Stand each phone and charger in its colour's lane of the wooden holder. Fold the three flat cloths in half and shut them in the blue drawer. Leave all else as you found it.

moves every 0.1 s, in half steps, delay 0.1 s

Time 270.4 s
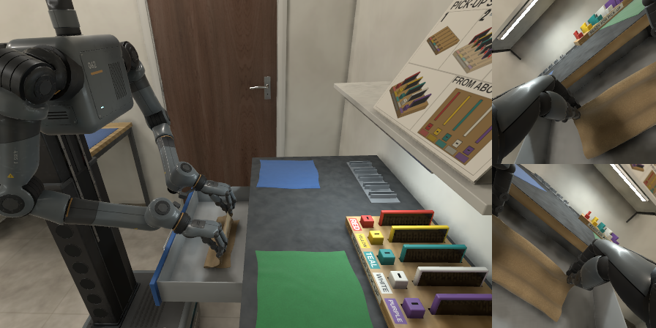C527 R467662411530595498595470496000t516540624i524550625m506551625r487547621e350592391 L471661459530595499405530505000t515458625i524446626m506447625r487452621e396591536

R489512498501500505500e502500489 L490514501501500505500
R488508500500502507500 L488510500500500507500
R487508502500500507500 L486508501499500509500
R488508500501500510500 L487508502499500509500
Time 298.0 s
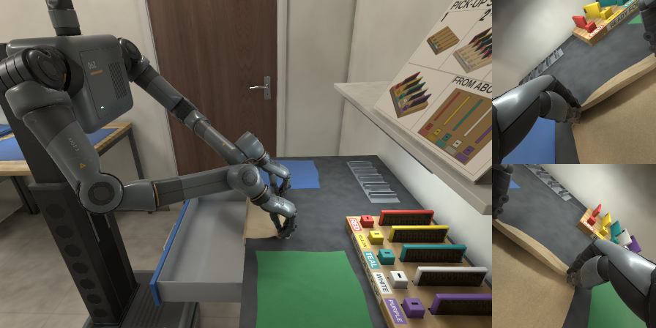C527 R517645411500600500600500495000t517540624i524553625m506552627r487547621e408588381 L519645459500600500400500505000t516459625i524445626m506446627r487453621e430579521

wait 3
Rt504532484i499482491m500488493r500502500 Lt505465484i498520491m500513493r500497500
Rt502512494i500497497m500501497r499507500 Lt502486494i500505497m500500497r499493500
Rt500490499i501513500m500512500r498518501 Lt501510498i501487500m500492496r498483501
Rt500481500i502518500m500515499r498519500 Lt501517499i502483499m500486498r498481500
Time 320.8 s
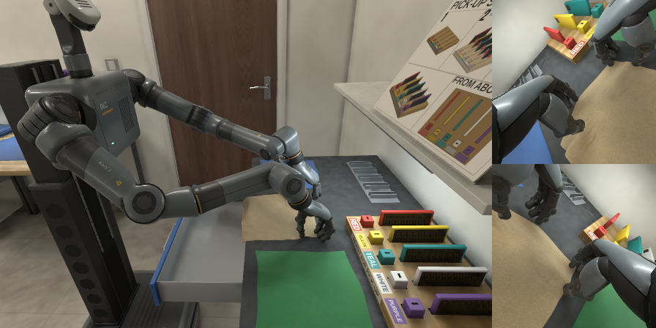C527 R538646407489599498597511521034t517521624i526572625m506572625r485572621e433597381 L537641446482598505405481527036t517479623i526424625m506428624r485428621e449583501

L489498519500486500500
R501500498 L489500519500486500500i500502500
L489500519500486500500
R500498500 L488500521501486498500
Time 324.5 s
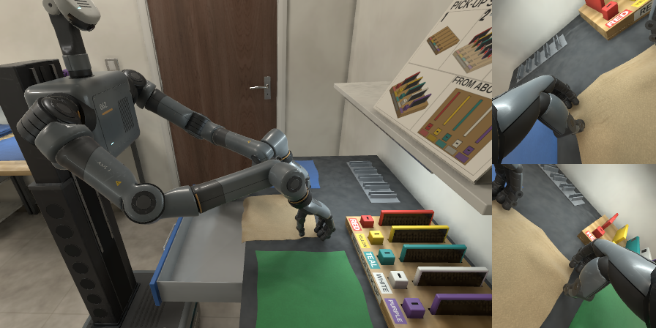C527 R538644406489599498597511521035t517521624i526572625m506572625r485572621e433596381 L535646460484599499402484491032t517479623i526431624m506429624r485428621e444592511

L520506502i501492502m500499501
L521506500
L521506500i501491501m500498501
L520506502i501490501
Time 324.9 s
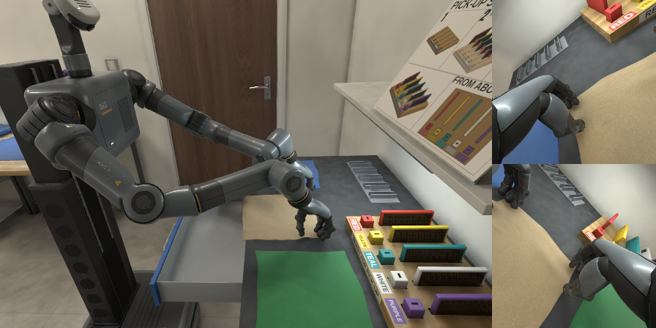C527 R537644406489599498597511521035t517521624i526572625m506572625r485572621e433596381 L539646460485599498402485491033t517479623i526431625m506428625r485428621e446589507

L515506502499500502500
L508506502i501491501
Li501491501
Li501491501
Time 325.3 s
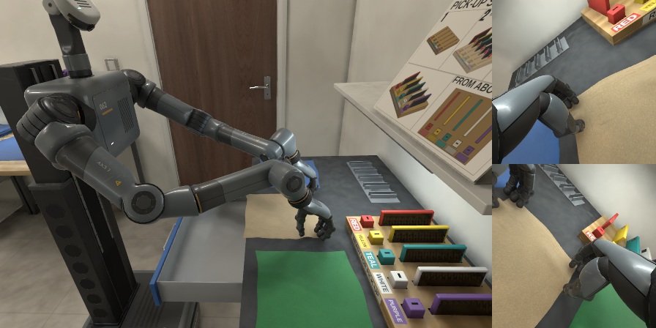C527 R537644406489599498597511521035t517521624i526572625m506572625r485572621e433596381 L541646460484599498402484491035t517479623i526428625m506428625r485428621e447588506

hold
R500498500t500499500i500501500m500502500r500502500 L501506503t500501500i501490500m500497500r500498500
R500494500 L499500502
R497488501 L499494502i501490500m500497500
R493482500 L496486502m500499500
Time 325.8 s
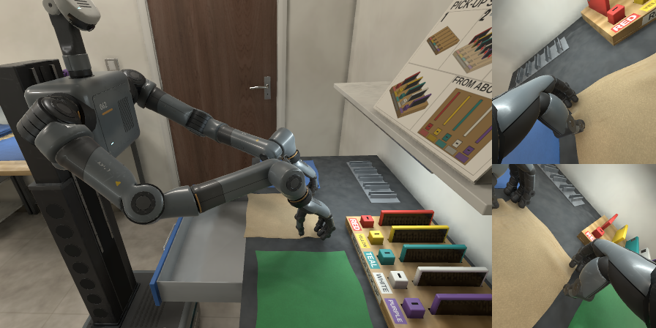C527 R537643407489599498597511521037t517520624i526573625m506574625r485574621e433597380 L540646460484599498402484491040t517480623i527420625m506425625r485426621e447588506

R485482503501504498500 L490478501501502498500i500498501m500501500
R474486506500508496500 L481474501i499505501
R468492507500512496500 L472480500500504496500i499508500
R467498509500514496500 L465488501500508493500m500501500
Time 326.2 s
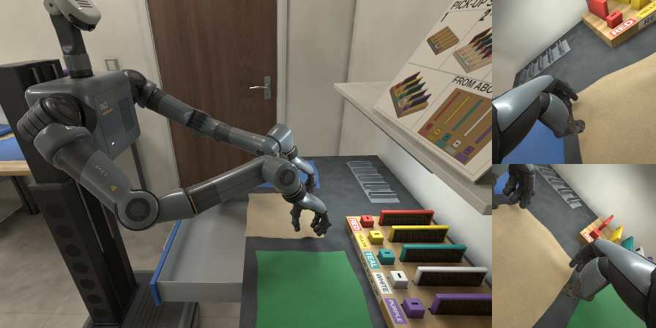C527 R533640407491600499598509516037t517520624i526573625m506574625r485574621e428600378 L537641460486599499401486492039t517480623i526422626m506426625r485426621e445591511

R466500511500514496500 L461498500501510491500i500504499
R464500510500512496500 L461500500501508491500
R466500511500512496500 L461502500501508491500i500501500
R467502509500514496500 L461502500501508491500
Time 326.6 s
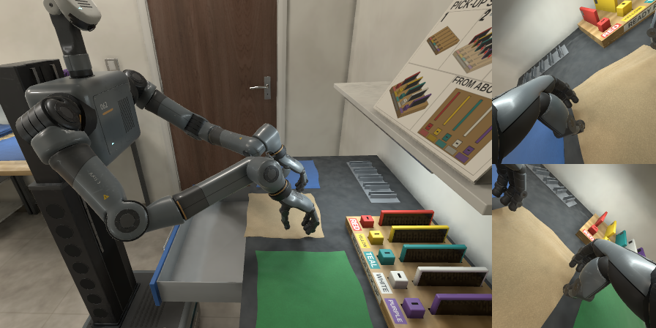C527 R526639409495600500600505506037t517520624i526573625m506574625r485574621e421606377 L529641460493600500400493499037t517480623i526426625m506426625r485426621e439597520

R466502511500514496500 L461504500501508494500
R467504509500512496500 L463506500501508494500
R471508506499510497500 L469510501501506494500
R479514504498506499500 L479516500
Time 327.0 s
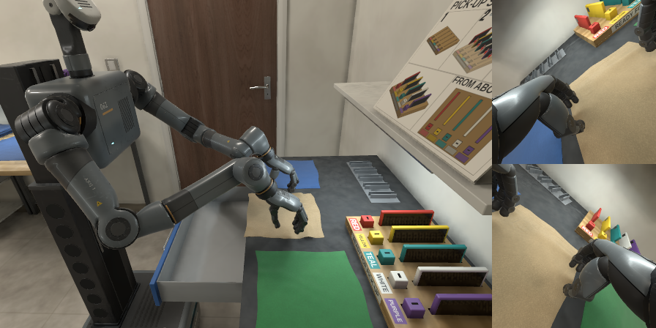C527 R519640411499600500600501497037t517520624i526573625m506574625r485574621e414610377 L521642460499600501400499504037t517480623i526426625m506426625r485426621e434602525

R487516502 L488516500500502500500
R493514500 L493514500e498502508
R496510500 L497510501e500500507
Le501500503
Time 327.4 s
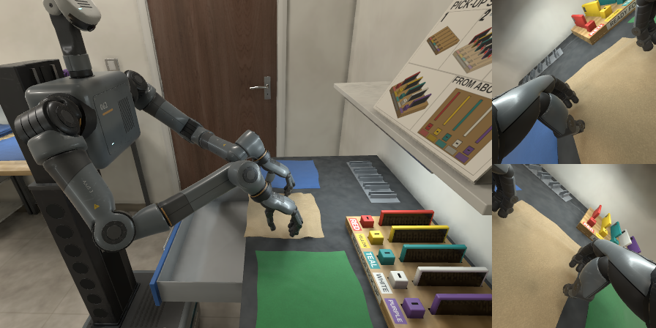C527 R517643412499600500600501496037t517520624i526573625m506574625r485574621e412612377 L519645460499600501400499505037t517480623i526426625m506426625r485426621e433603527

R500500500
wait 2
R503504502 L504502500
R510508503 L507502500
R511510504 L509502501
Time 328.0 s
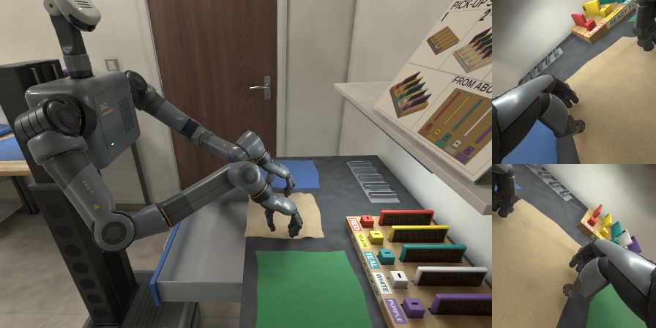C527 R517644412499600500600501496037t517520624i526573625m506574625r485574621e413612377 L520645461499600501400499505037t517480623i526426625m506426625r485426621e433603526

R511508504 L509502501
R506506501 L506502501
hold
R500500500
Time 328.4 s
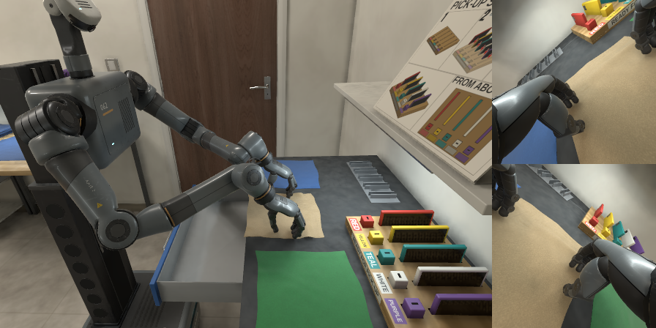C527 R519645412499600500600501496037t517520624i526573625m506574625r485574621e414612378 L522645461499600501400499505037t517480623i526426625m506426625r485426621e434602525

hold
hold
R500502500 L500504500
R500504500 L500506500
R500506500 L500506500
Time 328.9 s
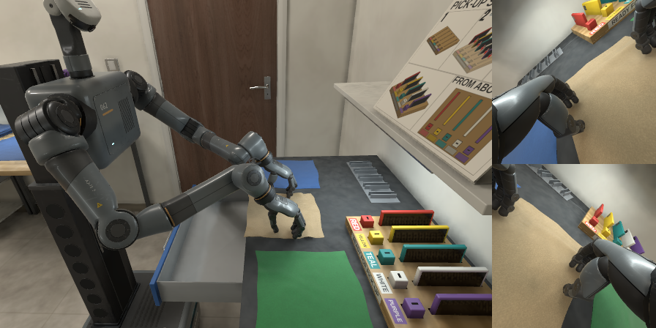C527 R519646412499600500600501496037t517520624i526573625m506574625r485574621e414612378 L522646461499600501400499505037t517480623i526426625m506426625r485426621e434602525

R500506500 L500506500
R497506501 L500506500
R497508501i500501500 L500506500
L500508500
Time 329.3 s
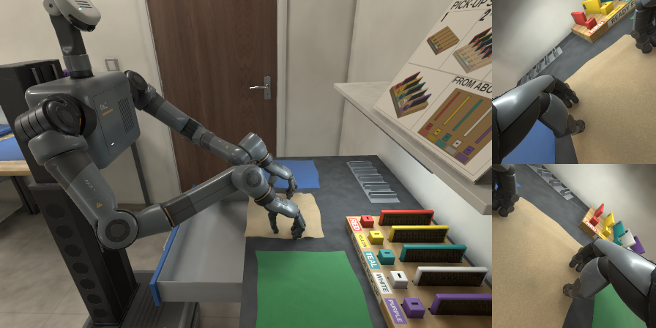C527 R519646412499600500600501496037t517520624i526573625m506574624r485574621e413612378 L522647461499600501400499505037t517480623i526426625m506426625r485426621e434602525

hold
Rt500499500
Ri500500499
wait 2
Rt501498500 L499508502
L499508502500500500500m500499500
Ri500500501
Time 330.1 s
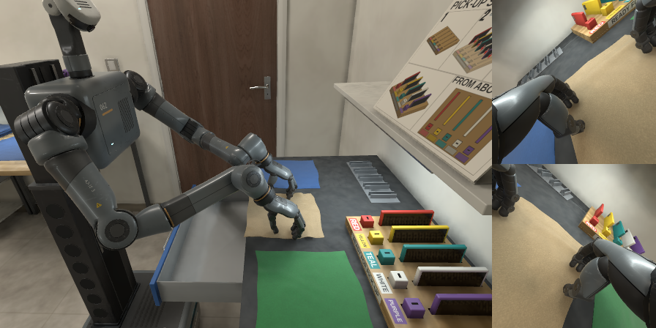C527 R519646412499600500600501496037t517520623i526574624m506574624r485574621e413612378 L522647461500600500400500505037t517480623i526426625m506426624r485426621e433603525

L500508500500500500500
R500508500 L500508500
R500508500502502501500m500499501 L500508500500500500500t500501501
hold
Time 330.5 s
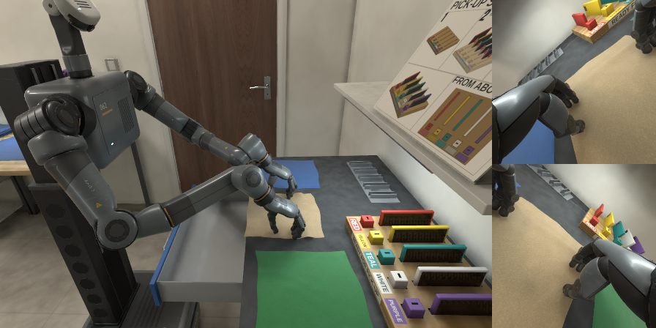C527 R519646412500600500600500495037t517520623i526573625m506574624r485574621e413612378 L522647461501600500400501505037t517480623i526426625m506426624r485426621e433603526

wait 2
Rt500499501
hold
R498508499500500500500t500500501 L499508502502500501500
L499508502501500503500
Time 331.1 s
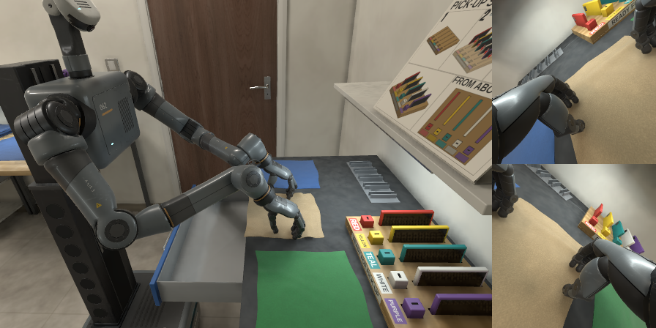C527 R519646412500600500600500495037t517519624i526573625m506573625r485574621e413612378 L522647461500600500400500505037t517479624i526426625m506426624r485426621e433603525

R498510499500500500500 Lt500503500
Rt500499500m500501500 Lm500501500
hold
R500510500
hold
Rt500499500
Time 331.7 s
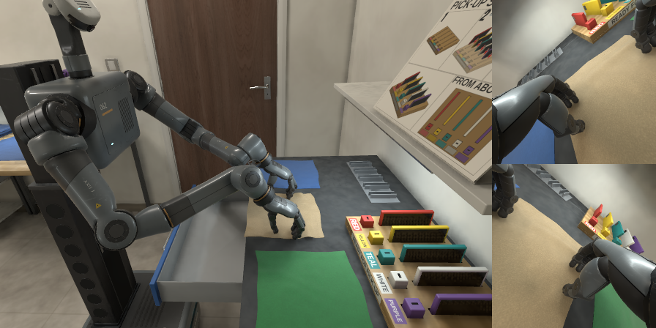C527 R519646412500600500600500495038t517519623i526573625m506574624r485574621e413612378 L522647461500600500400500505038t517480623i526426625m506426624r485426621e433603525

Rt500500499m500500499 Lt500503500
hold
R498508499 L500508500
Rm500501500
R500508500499500502500 Lm500501501
hold
Rm500500501
R500508500501500503500 Lt500500501
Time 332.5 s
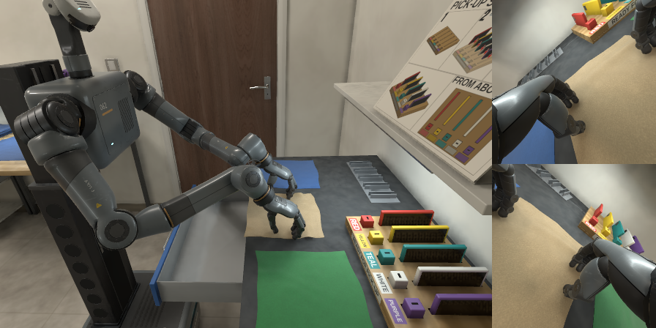C527 R519646412500600500600500495038t517519623i526574625m506574624r485574621e413612378 L522647461500600500400500505039t517482623i526426625m506426625r485426621e433603525

Rt501500501
Lt500499500
Ri500500499
hold
Rt500503500i500496500m500497500r500497500 Lt500496500i500503500m500504500r500503500
Rt500505500m500495500r500494500 L500510500t500494500i499505500m500506500r500505500
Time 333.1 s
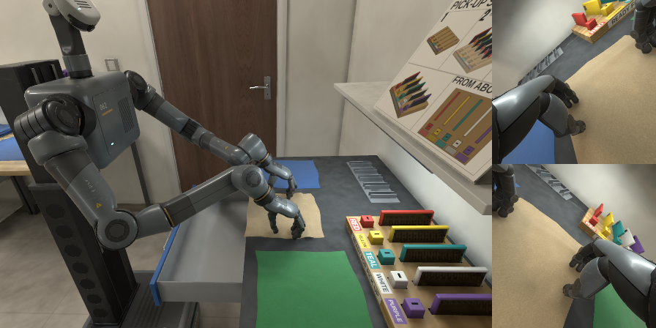C527 R519646412499600500600501495037t517520624i526573624m506574625r485574621e413612378 L522647461500600500400500505038t517481624i526426625m506426625r485426621e433603525

Li499506500
Rt500506500i500495500m500495500r501494500 Lt500494500i499506500m500500499r500505500
Rt501506500i500495500m500495500r501494500 Lt500494500i499506500r500505500
Rt501507500i500495500m500495500r501494500 Lt500494500i499506500m500498500r500505500
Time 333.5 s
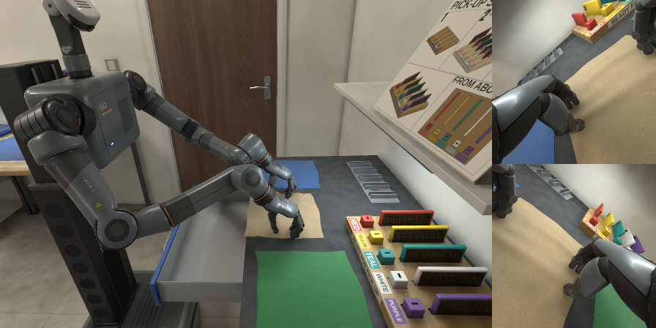C527 R519646413499600500600501495031t516521624i525568625m506569625r486567621e413612379 L521647460500600500400500505030t516477624i525432625m506429624r486432621e433603525

Rt501502499i500495500m500495500r501494500 Lt500493499i499507499r500505500
Ri500495500m500495500r501494500 Lt501493499i499508499r500505500
Ri499495500m500495500r501494500 Lt501493499i500502499r500505500
Ri499494500m500495500r501494500 Lt501493499i500504499m500502500r500502500
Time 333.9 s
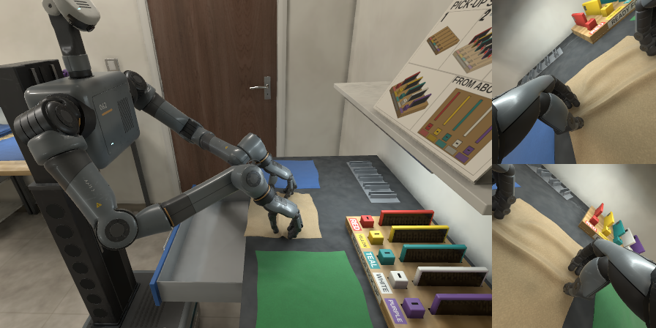C527 R519646413499600500600501495024t517523624i525563625m506564625r486560621e414612379 L522647460500600500400500505024t516473624i525437625m506428625r486438621e433603525

Ri499494500m500495500r501494499 Lt502481494i499511496m500506498
Ri499493499m500495500r501494499 Lt504470488i499518493m500509497
Ri500495499m500495500r501494500 Lt504469487i498518493m500510497
R497512498i500498499m500494500 Lt503480490r500501500
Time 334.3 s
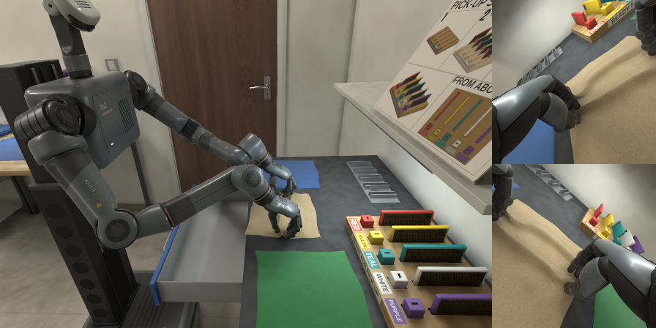C527 R520646413500600500600500495018t517524623i524558625m506558625r487552621e413612379 L522647461500600500400500505002t517458620i524445622m506434623r486439621e433603525

R497510498m500495500r500496500 L499506502t503481491i499513495r500502500
Rt500503500i500498500m500499500r500500499 L500508500t504480491i499515495m500503500r500503500
Rt501515497i499491497m500498498r500501500 Li499516494r500503500
Rt502527492i499484494m500494496r500501500 Lt504480491m500503500r500503500
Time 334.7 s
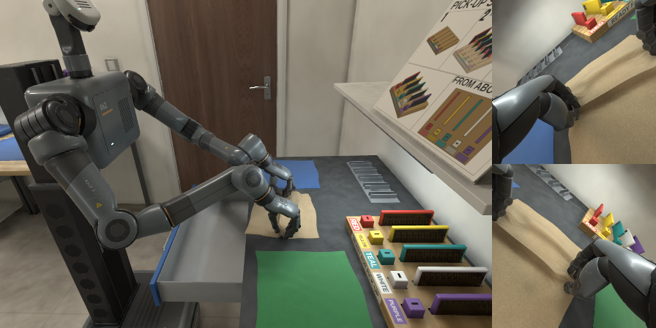C527 R519646413500600500600500495014t517525623i524556625m506554624r487549621e413612379 L522647461500600500400500505000t516457620i524445623m506440622r486441621e433603525

Rt503533487i498480491m500491495 L500510500t504478489i499517493m500503499r500503500
R501508498i499485493m500492497r500499500 Lm500504499
R501508498i499485493m500492497r500498500 Li499518493
Rt503527489i499484493 Lr500501500
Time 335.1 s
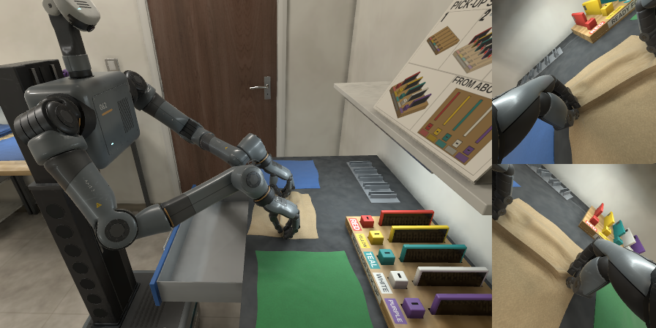C527 R519647413499600500600501495000t518534622i524550623m506552623r487549621e413612379 L522647461500600500400500505000t516456620i524445624m506441622r487445621e433603525

R501510498t503528488i499483492m500491496 Lt505477489i498519492r500501500
Lm500504499r500502500
Rt503529487i499482492m500490496 L500510500
Lt505476488i498520491
Rt503530487m500490496 Lm500505498r500501500
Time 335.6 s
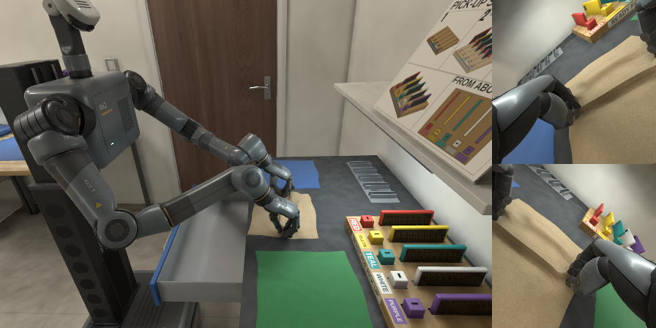C527 R519646413500600500600500495000t517534622i524549624m506550624r487548621e413612379 L521647460500600500400500505000t516456620i524445624m506441623r487446621e433603525

R499510497i498481492m500490496
Rt504532486
Rm500490496
Rt504534485i498481490m500489495 L502510501
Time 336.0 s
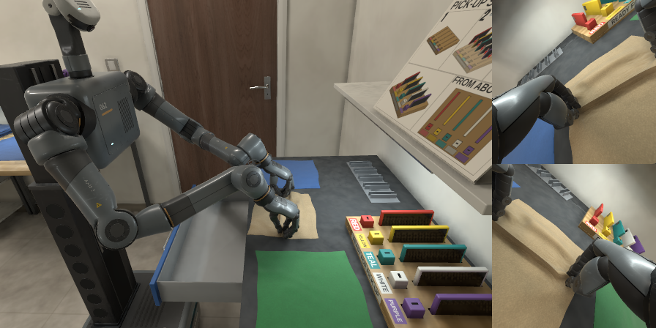C527 R519646413500600500600500495000t517533623i524548624m506549624r487548621e413612379 L521647460500600500400500505000t516456621i524445625m506441623r487447621e433603525

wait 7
R499506497 L502504501
R499500497 L501500503
R501492498 L501492503
R501484498 L499482502r500501500
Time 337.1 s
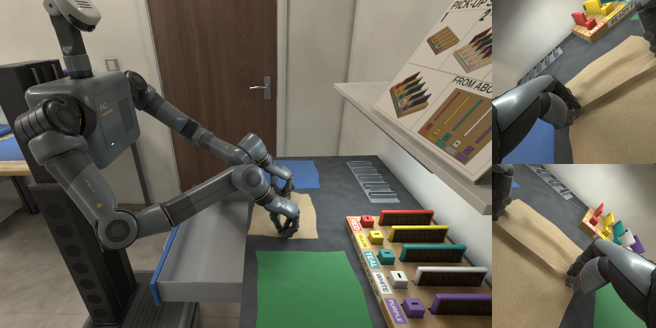C527 R519646412499600500600501495000t517533623i524548624m506549625r487548621e414612378 L521646461499600500400499505000t516455620i524445625m506442623r487447621e433603526

R501474498 L500472500m500505498
R501468498 L499466502
R501462498 L499462502i498521491
R501458498 L499458502
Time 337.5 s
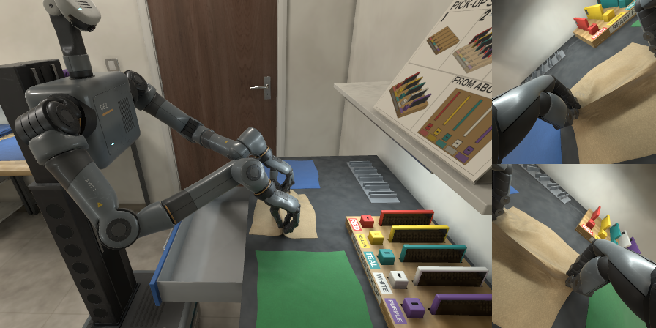C527 R520639412499600500600501495000t517533623i524548624m506549625r487548621e415611378 L521639461499600500400499505000t515455620i524445625m506442622r487448621e434602526

R501456498498498499500 L500456500t505476488
R499456497 L497456501m500505498
R498456496500500500500 L496456500i498521490
R497456498 L495456501t506475487r500501500
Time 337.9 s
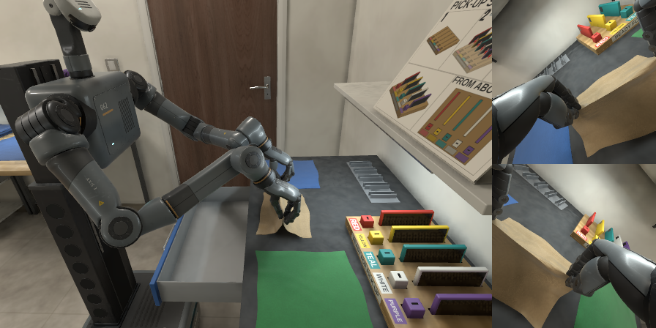C527 R519630412499600500600501496000t517533623i524548624m506549625r487548621e417609377 L521630461500600500400500505000t515455621i524445625m506442623r487448621e436600526

R494456499 L493456500m500506498
R492458498 L493458500e511484504
R492458498 L491458499i498522490
R490458497 L489458498
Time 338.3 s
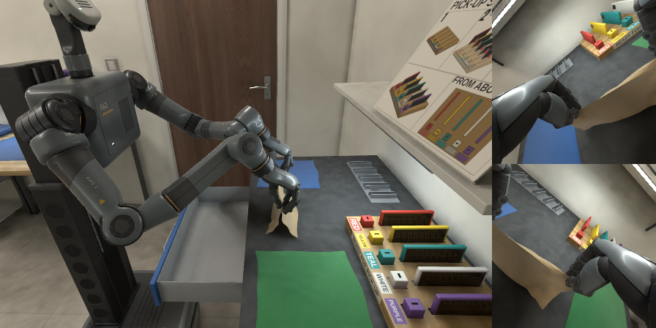C527 R518621412499600500600501495000t517533623i524548624m506549625r487548621e419607377 L519621461500600500400500505000t515455621i524445625m506442623r487449621e438597527

R482462494 L483462497
R475468490 L476466493
R466478487 L468478488r500501500
R461488484 L462486485
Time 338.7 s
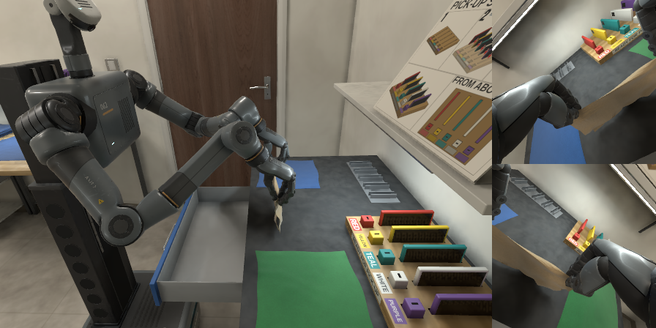C527 R513614410500600500600500495000t517533623i524548624m506549625r487548621e418607375 L515614459500600500400500505000t515455621i524446625m506442623r487449621e438597527

R459496483 L458496485
R459498483 L458500485
R459500483 L458500485
R459500483 L460500486
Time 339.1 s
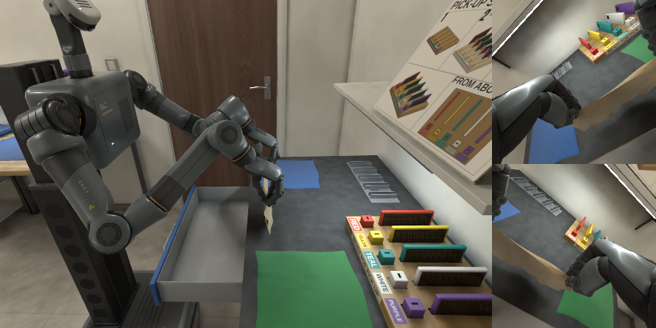C527 R505613407500600500600500495000t517533623i524548624m506549625r487548621e412610372 L506613456500600500400500505000t515455621i524446625m506442623r487450621e436599527

R457504482 L461502484
R458506480 L460506481
R462512478e460508477 L461510480
R465516477e459506479 L465516480502500501500
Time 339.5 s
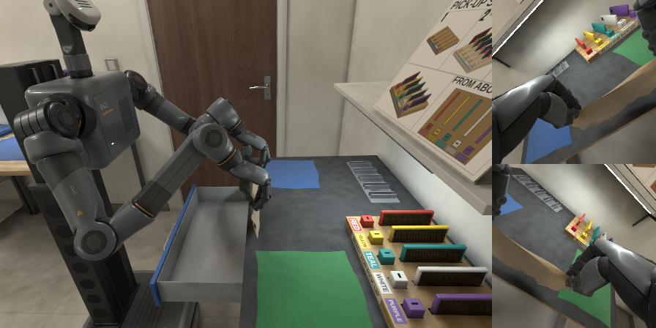C527 R496614403500600500600500495000t517533623i524548624m506549625r487548621e404612369 L497614452500600500400500505000t515455621i524446625m506442623r487450621e434602525

R467520477 L468520479
R472524477 L471524479
R473528475 L474528478e493508496
R476530474 L476530477
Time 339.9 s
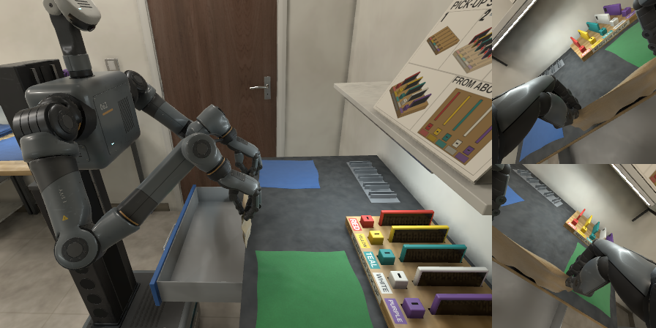C527 R490618398499600500600501495000t517533623i524548624m506549625r487548621e394614366 L491619447499600501400499505000t515455621i524446625m506442623r487450621e432604524

R479532476 L480532479
R481536480 L482536483
R484540484 L486540488
R489542487 L492542491
